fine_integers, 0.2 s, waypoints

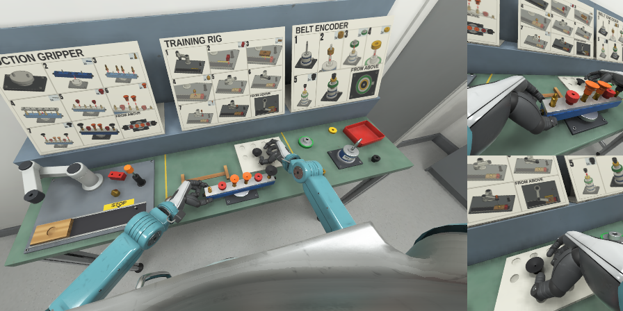R 495 -235 27, 44 63 -64, 82 -58 0, 25, tips 16 19 107, 16 75 108, 6 43 74. L 367 4 45, 0 -79 -62, -100 -1 0, 17, tips 15 -25 124, 14 -69 125, 6 -45 63. Base. Head -14 54. Camera 106 -18 615, 56 -14 -81, -25 -97 0
49550,-23471,2748,-22575,-11669,-10467,2504,1595,1926,10662,1623,7515,10761,638,4347,7428,36718,411,4522,16865,-16719,8186,1664,1475,-2549,12390,1437,-6950,12534,643,-4477,6273,0,0,0,-2502,9499

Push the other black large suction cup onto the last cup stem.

50356,-22335,1648,-22574,-11668,-10463,2565,1578,1920,10662,1611,7503,10760,640,4348,7440,36697,425,4506,16855,-16723,8170,182,1867,-6132,10898,2079,-3331,11035,644,-4487,6275,7,-1,0,-2508,9495
